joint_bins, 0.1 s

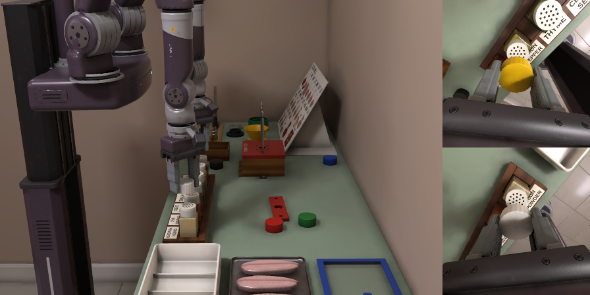R joints 23 13 70 98 -12 -1 -143, 270 -277 158, -1 1 -100, -74 -68 0, 46. L joints -39 34 40 107 2 -1 154, 275 14 157, -1 1 -100, -89 -46 0, 46. Torso joints 889. Base. Camera 415 -1521 649, -4 95 -31, 100 3 -3

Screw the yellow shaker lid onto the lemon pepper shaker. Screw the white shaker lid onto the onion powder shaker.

131 134 127 123 126 128 127 98 127 132 128 123 130 130 127 97 128 128 128 128
